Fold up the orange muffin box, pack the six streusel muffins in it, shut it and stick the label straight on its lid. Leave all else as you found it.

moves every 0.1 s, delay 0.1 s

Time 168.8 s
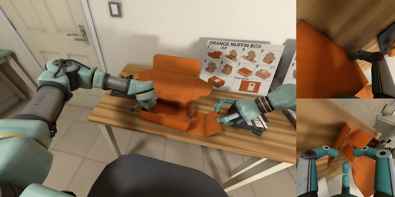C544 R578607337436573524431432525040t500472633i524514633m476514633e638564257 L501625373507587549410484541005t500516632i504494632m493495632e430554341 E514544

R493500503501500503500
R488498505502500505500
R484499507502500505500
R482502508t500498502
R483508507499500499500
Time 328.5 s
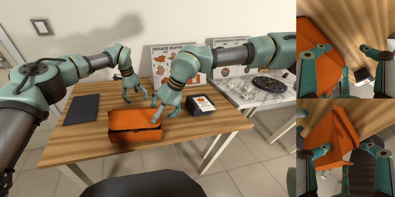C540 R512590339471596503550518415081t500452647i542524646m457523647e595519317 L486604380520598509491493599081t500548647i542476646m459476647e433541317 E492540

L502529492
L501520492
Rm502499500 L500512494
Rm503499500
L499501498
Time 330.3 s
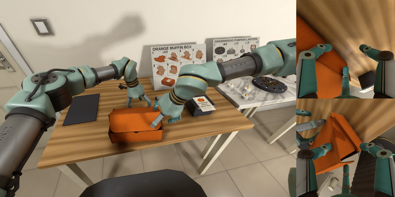C540 R513596338470591527532537413079t500452647i542524646m460525646e597520316 L490612377520598508494493600080t500548647i542476646m459477647e434546318 E492540

R495512502510512506500
R495511500507509505500m499497500 Lm499498500
R496510497 Li499499500
R497508496m498496500 Lm499498499
Re495502503
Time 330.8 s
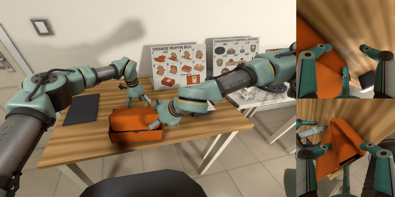C540 R511600339468584543516550415080t500452647i542524646m460526646e595526320 L490612377520598508494493600080t500548647i542477646m459477647e434546318 E492540

Lm499497500
Rm499496500 Li498499500m499497500
R499501500m499495500
Li499498500m499497500
hold
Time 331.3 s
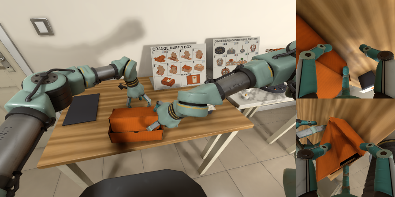C540 R511601339468584544516550415081t500451647i542524646m458525646e594525320 L490612377520598508494493600079t500548647i541476647m459477646e434546318 E492540

R500503497498501499500 L501499497
R501506494495501499500t500503500 L502499497
R501508492490499500500m499495500
R502509491485498502500
R502508492482497503500m501498500
R501508493483497503500m501502500 Li500499501
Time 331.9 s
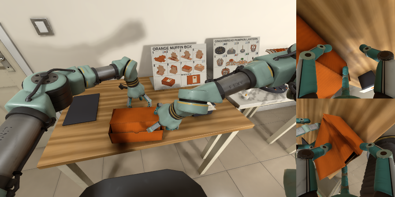C540 R512603336467588535516542411080t500452647i542524646m457520646e596526319 L491612377520598508494493600080t500548647i541475646m459476646e434546318 E492540

R501509494484497502500m501504500
R500510495486498501500 Lm499498501
R500507497490499501500
R499504498 Li500501500
R499501498 L499498498500501500500i500501499m499500500
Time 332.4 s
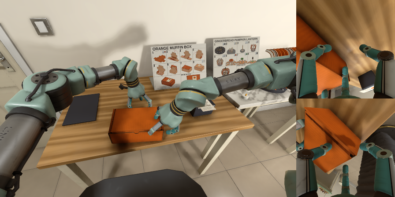C540 R512606334464592518518525405080t500452647i542524646m458524646e599530318 L491612377520598508494493600082t500548647i541475647m457474647e434546318 E492540

Lm500501500
hold
hold
L499499499m501500499
hold
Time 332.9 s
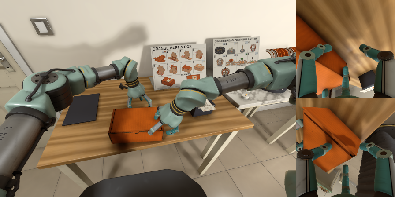C540 R512607334463592517518525405080t500452647i542524646m458524646e600531318 L491612377520598508495493600081t500548647i541476646m458475647e434546318 E492540

Lm501501499
R499499498499500498500 Lm500501500
R500494497496501493500
R500488496493503487500t500503500e472474507
R499481498490505482500
R495478500490506481500t500501500 L497497500
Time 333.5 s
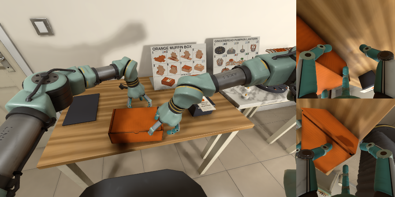C540 R512605334473596512518517403079t500454647i542524646m458524646e594525320 L491612377520598508495493600080t500548647i541476646m458476646e434546318 E492540

R486482504492506483500t500498500 L491492505
R478488507495506487500 L487485511
R469493510497507489500 L490476516
R465495512498507490500 L498472518500501500500
R466499511499507491500 L507473515
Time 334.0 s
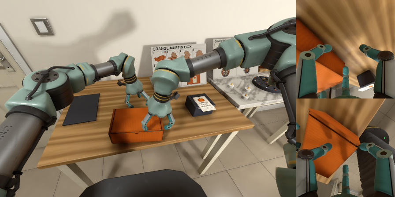C540 R507600336491599506512507401080t500452647i542524646m458524646e580517323 L488608381520598508495493600080t500548647i541476646m458476646e435544318 E492540

R472503509499506493500 L511478510
R481507505 L509485505
R490510503500502498500
R495512501
R498512500
